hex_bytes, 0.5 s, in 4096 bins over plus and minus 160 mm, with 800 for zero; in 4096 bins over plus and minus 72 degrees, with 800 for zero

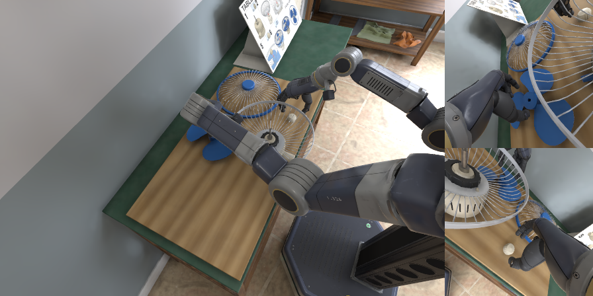R 186 688 602, 0 100 -1, -95 0 32, 55, tips 15 12 124, 24 82 126, 7 82 125, -10 41 66, -21 40 59. L -96 674 540, -13 99 3, -23 0 -97, 38, tips 15 -10 125, 15 -83 125, 6 -43 74, -10 -40 66, -22 -39 60. Base. Camera 757, -8 83 55, 100 10 0

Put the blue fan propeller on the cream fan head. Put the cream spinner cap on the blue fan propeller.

7F98029CE7F67F37F38808098497FA8007C07FA7FF7BF7FA8008008008008008008388109F080080080099F800800800800800800800800800800800800800800800800800800
